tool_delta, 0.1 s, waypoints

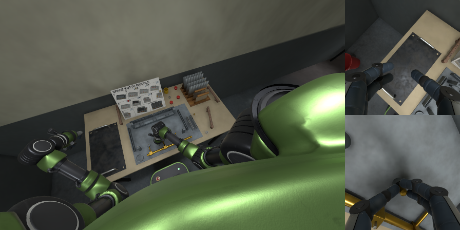R -93 956 294, 9 96 28, 30 -29 91, 6, tips 0 -14 144, 12 4 142, -12 14 146. L -555 647 186, -40 90 18, 53 7 85, 30, tips 0 24 146, 12 -23 147, -12 -23 147. Base. Camera 1003, 0 88 48, 100 0 0

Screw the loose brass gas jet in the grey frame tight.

R498497499500519436501t500501500i500500500m500499500 L500500500500501500501t500500500i500500499m500500499 B500500500
